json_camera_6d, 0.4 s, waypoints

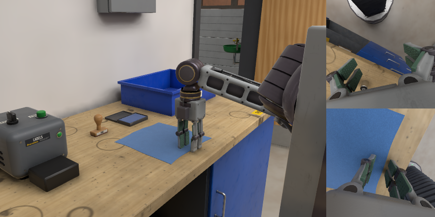R 86 110 919, 2 96 29, 78 17 -61, 36. L -213 223 212, 0 95 31, 13 31 -94, 112. Camera 413, 0 -95 -31
{"right": {"position": [0.086, 0.110, 0.919], "rotation": [0.630, -0.234, 0.741, 0.777, 0.166, -0.608], "gripper": 0.036}, "left": {"position": [-0.213, 0.223, 0.212], "rotation": [0.991, -0.040, 0.129, 0.135, 0.309, -0.941], "gripper": 0.112}}

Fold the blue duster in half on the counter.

{"right": {"position": [0.100, 0.116, 0.914], "rotation": [0.630, -0.234, 0.741, 0.777, 0.164, -0.608], "gripper": 0.036}, "left": {"position": [-0.213, 0.223, 0.212], "rotation": [0.991, -0.039, 0.129, 0.135, 0.310, -0.941], "gripper": 0.112}}
